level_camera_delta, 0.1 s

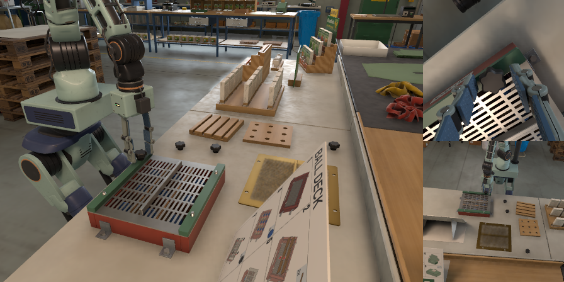R -202 410 727, 1 100 0, 63 -1 78, 50. Base. Camera 500, 0 46 89, 100 0 0

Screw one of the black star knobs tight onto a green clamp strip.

R500500500500501500500
